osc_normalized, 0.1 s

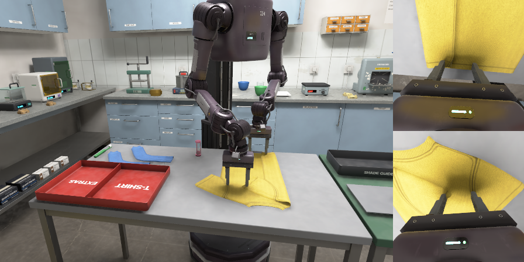R 340 -312 24, 0 0 -100, -74 -67 0, 61. L 201 -20 29, 1 0 -100, -74 -67 -1, 66. Base. Camera 903 -929 509, -76 57 -32, 61 79 -2

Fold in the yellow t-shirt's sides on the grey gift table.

[-0.024, -0.022, 0.001, 0.000, 0.000, 0.000, -0.10, -0.030, -0.022, 0.005, 0.000, 0.000, 0.000, -0.20, 0.000, 0.000, 0.000]
